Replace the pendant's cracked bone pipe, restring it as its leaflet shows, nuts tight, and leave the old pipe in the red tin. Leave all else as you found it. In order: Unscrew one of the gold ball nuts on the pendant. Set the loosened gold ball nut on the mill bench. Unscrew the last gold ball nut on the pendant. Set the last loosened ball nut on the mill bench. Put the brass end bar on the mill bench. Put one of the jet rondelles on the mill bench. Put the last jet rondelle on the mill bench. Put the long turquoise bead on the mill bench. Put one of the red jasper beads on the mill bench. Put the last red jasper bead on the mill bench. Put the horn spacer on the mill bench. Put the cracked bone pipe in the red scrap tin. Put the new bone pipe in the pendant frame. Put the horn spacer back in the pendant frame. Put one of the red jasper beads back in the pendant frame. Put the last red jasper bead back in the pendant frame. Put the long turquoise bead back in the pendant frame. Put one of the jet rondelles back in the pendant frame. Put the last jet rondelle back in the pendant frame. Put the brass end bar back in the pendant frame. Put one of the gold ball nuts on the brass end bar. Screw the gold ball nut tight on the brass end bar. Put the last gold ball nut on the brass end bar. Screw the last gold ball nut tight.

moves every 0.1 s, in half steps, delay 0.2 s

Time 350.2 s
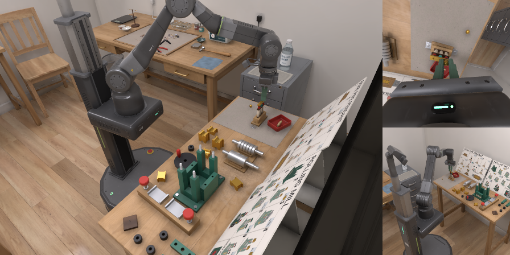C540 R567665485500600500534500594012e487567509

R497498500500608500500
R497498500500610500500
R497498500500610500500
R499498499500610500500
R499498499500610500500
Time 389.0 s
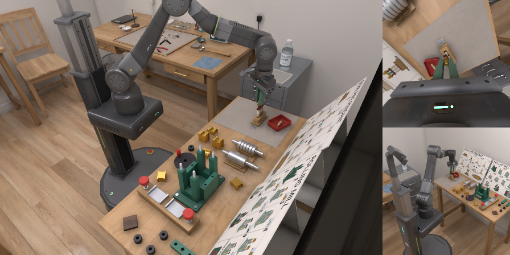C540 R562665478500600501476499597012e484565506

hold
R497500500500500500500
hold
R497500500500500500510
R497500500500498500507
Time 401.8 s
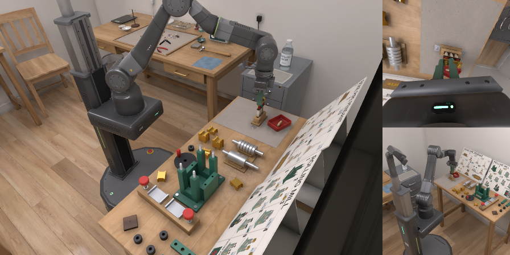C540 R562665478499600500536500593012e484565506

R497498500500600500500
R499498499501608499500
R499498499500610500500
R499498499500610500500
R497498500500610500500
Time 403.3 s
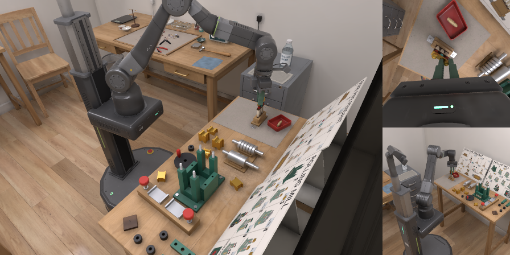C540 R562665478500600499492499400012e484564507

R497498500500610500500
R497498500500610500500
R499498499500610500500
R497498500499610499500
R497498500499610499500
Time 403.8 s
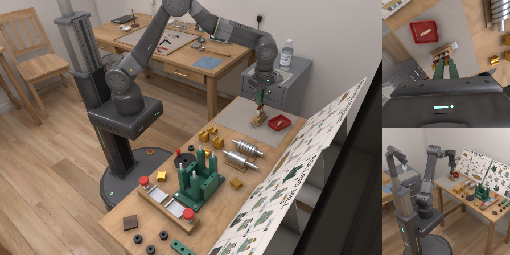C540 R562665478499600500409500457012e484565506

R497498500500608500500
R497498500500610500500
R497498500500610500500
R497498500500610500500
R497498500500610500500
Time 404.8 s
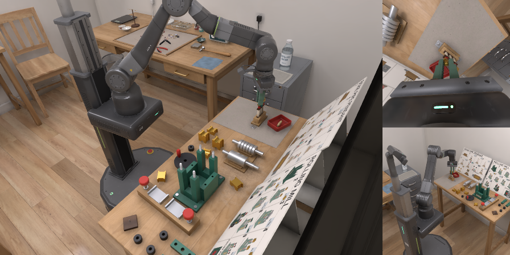C540 R562665478500600500493500600012e484565506

R499498499500500500510
R499498499500500500507
hold
R497498500
R497498500500492500500
R497498500500454500500
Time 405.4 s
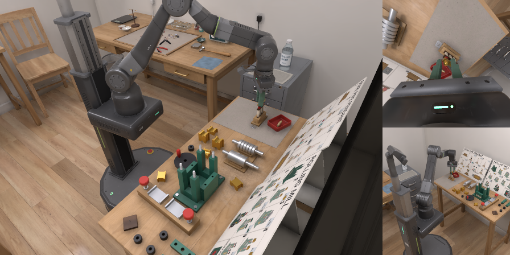C540 R562665478500600500495500600022e484565506

R497498500500412500500
R497498500501394499500
R499498499501390499500
R499498499500390500500
R497500500500390500500
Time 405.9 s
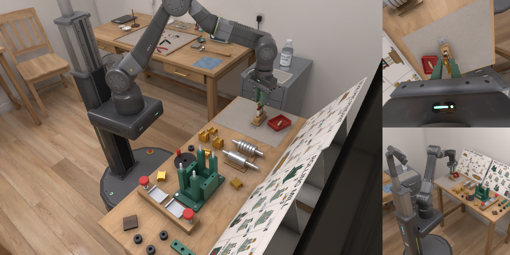C540 R562665478500600500435500576019e484564506

R497500500500390500500
R499498499500390500500
R497498500500390500500
R497498500500390500500
R497498500500390500500
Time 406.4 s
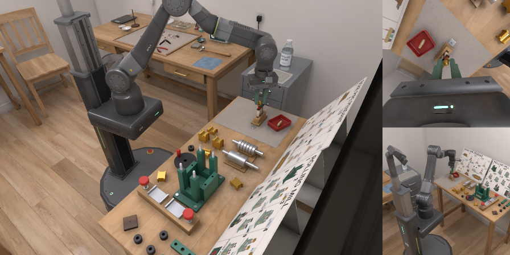C540 R562665478500600500402500481019e484565506

R499498499500390500500
R499498499500390500500
R497498500500392500500
R497498500500392500500
R499498501500390500500
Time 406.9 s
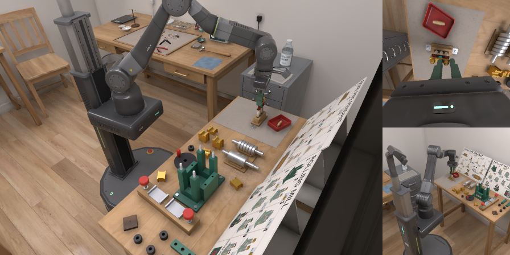C540 R562665478500600500477500403019e484564506

R497498500500390500500
R497498500500390500500
R499498499500390500500
R499500499500390500500
R497500500500390500500
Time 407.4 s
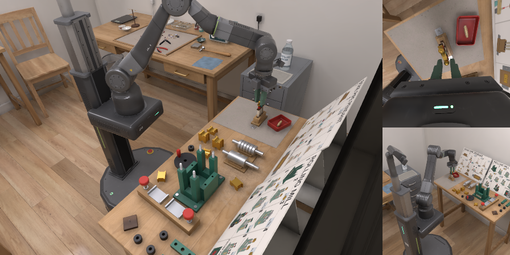C540 R562665478500600500565500424019e484564506

R497498500500390500500
R497498500500390500500
R497498500501390499500
R497498500501390499500
R499498499500390500500
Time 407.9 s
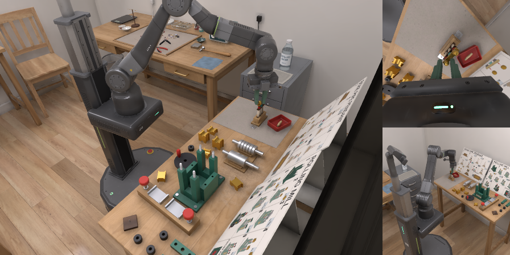C540 R562665478500600500598500519019e484565506

R499498499500390500500
R499498501500398500500
R497498500500438500500
R497498500501478499500
hold
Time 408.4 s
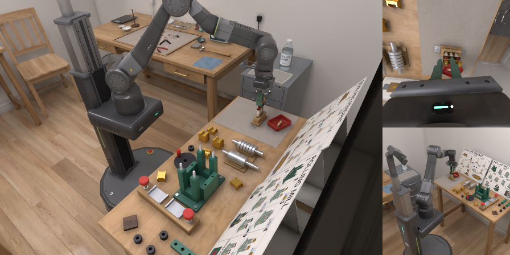C540 R562665478499600500537500593019e484565506

hold
R499498499500502500481
hold
hold
hold
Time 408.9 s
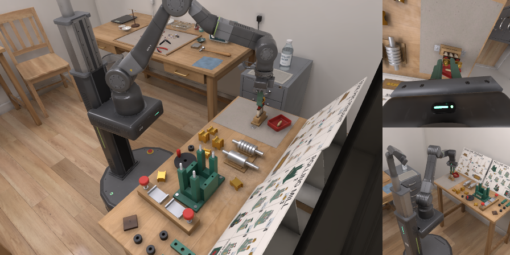C540 R562665478500600501536499593019e484565506

R497498500500508500500
R497498500500546500500
R497498500500586500500
R497498500500606500500
R497498500499610501500
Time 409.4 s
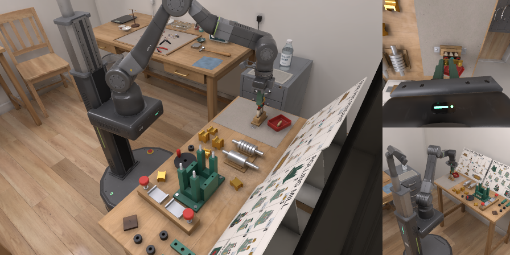C540 R562665478500600501565499576012e484565506

R497498500499610501500
R499498499500610500500
R497498500500610500500
R497498500500610500500
R497498500500610500500
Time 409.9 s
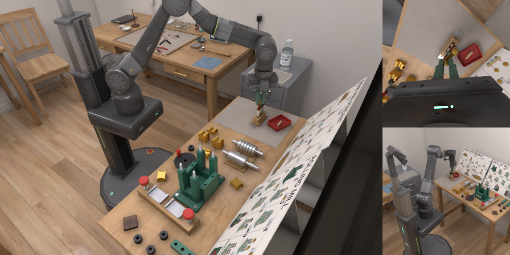C540 R562665478500600501600500492012e484564506

R499498499500610500500
R499498499500610500500
R497498500500610500500
R497498500500610500500
R497498500500610500500
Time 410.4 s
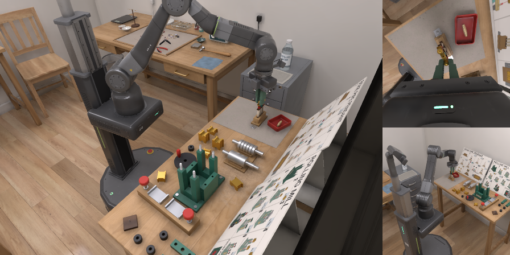C540 R562665478501600500543500410012e484564506

R497498500500610500500
R497498500500610500500
R497498500500610500500
R497498500500610500500
R497498500500608500500
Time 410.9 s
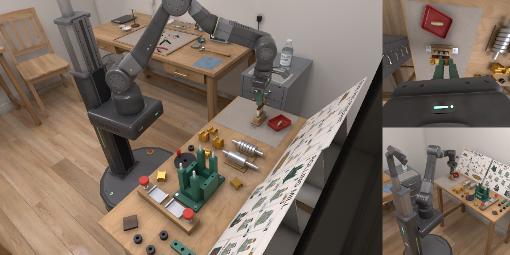C540 R562665478500600499435500424012e484564507

R499498499500608500500
R499498499500610500500
R497498500500610500500
R497498500500610500500
R497498500500610500500
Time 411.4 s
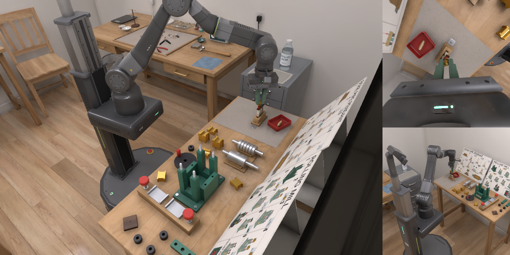C540 R562665478499600499400500508012e484565507

R497498500500610500500
R497498500500610500500
R497498500500610500500
R497498500500602500500
R497498500500564500500
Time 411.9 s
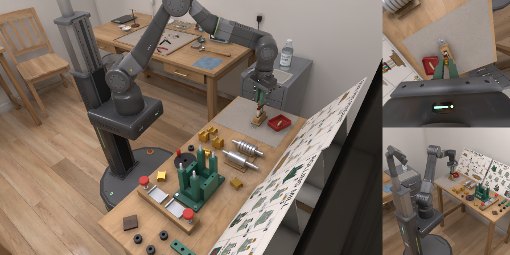C540 R562665478499600500457500590012e484565506

hold
R499498499500504500500
hold
hold
R497498500499500499510
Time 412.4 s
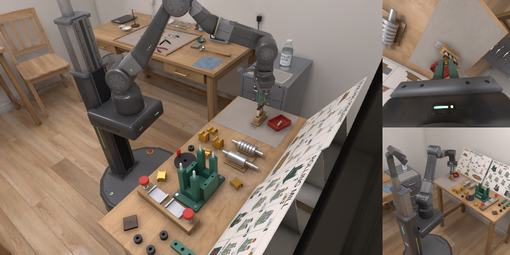C540 R562665478499600501495499600012e484565506

R497498500499500499507
hold
hold
R497498500500492500500
R497498500500452500500
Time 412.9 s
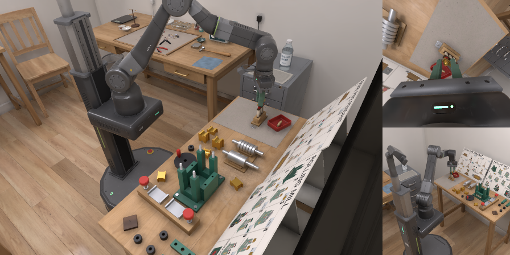C540 R562665478500600500495500600022e484565506

R499498499500412500500
R499498499500394500500
R497500500500390500500
R497498500500390500500
R497498500501390501500
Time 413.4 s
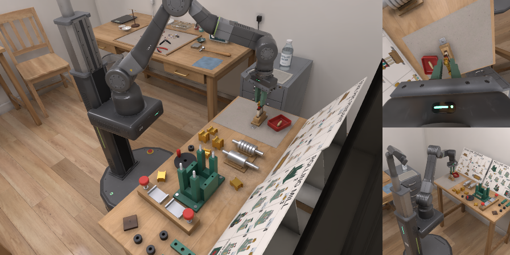C540 R562665478500600500435500576019e484565506

R497498500501390501500
R499500499501390499500
R499498499501390499500
R497498500500390500500
R497498500500390500500
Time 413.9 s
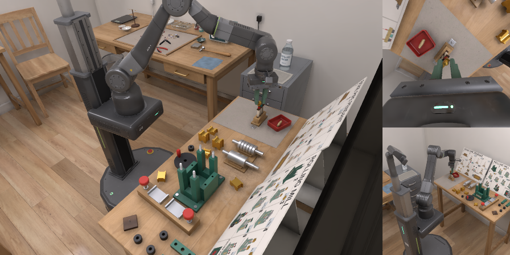C540 R562665478500600500402500481019e484565506

R497498500500392500500
R499498499500392500500
R500498500500390500500
R497498500500390500500
R497498500500390500500
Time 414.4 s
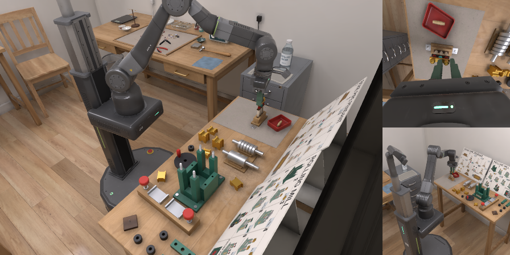C540 R562665478500600500467500406019e484564506

R497498500500390500500
R497500500500390500500
R497500500500390500500
R499498499500390500500
R499498499500390500500
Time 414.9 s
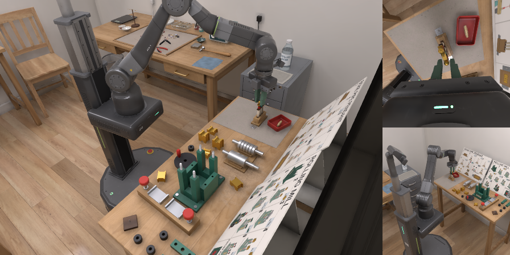C540 R562665478500600500565500424019e484564506

R497498500501390499500
R497498500501390499500
R497498500500390500500
R497498500500390500500
R499498501500390500500
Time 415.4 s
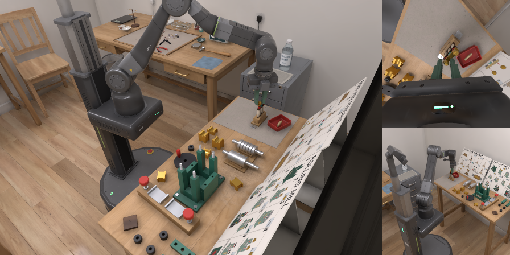C540 R562665478500600501598500519019e484564506

R499498499500390500500
R499498499500398500500
R497498500501438499500
R497498500501478499500
hold
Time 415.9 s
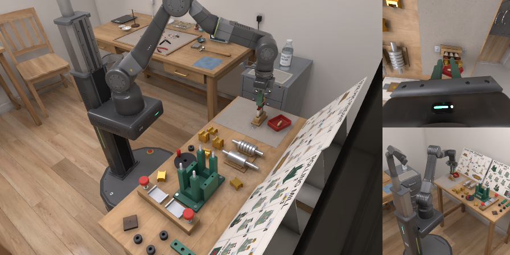C540 R562665478500600500537500593019e484565506

hold
R497498500500502500481
hold
hold
hold
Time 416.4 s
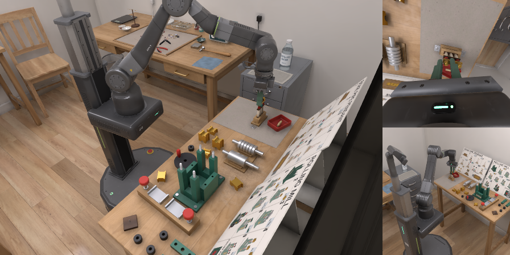C540 R562665478500600501536500593019e484565506

hold
hold
R499498499500508500500
R499498499500546500500
R499498499499588499500
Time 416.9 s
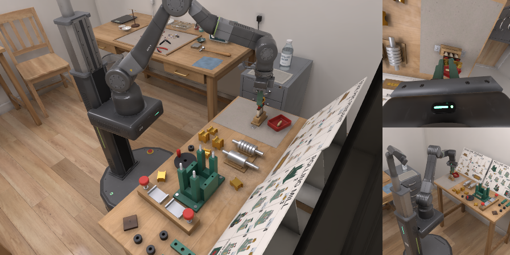C540 R562665478499600501538500592012e484565506

R497498500499606499500
R497498500500608500500
R497498500500610500500
R497498500500610500500
R497498500500610500500
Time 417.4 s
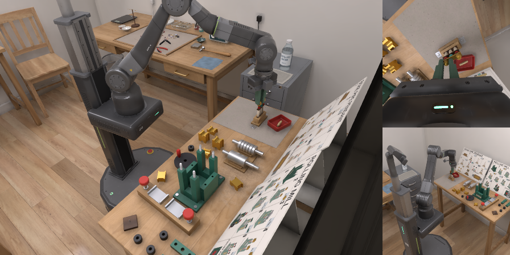C540 R562665478500600501594499533012e484564506

R499498499500610500500
R499498499501610501500
R497498500501610501500
R497498500500610500500
R497498500500610500500
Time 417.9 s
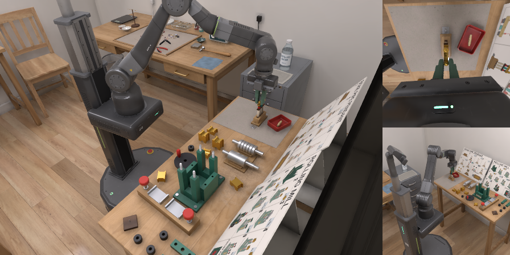C540 R562665478500600500576500435012e484564506

R497498500500610500500
R497498500500610500500
R497498500500610500500
R497498500500610500500
R499498499500610500500
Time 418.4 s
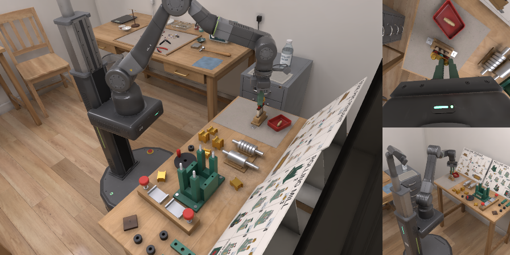C540 R562665478500600499471500404012e484564507

R499498499500610500500
R497498500500610500500
R497498500500610500500
R497498500500610500500
R499498499500612500500
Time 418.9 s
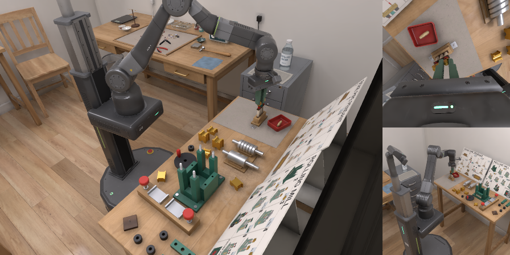C540 R562665478499600500406499466012e484565506

R497498500499612499500
R497498500499612499500
R497498500500610500500
R499498499500610500500
R499498499499610499500
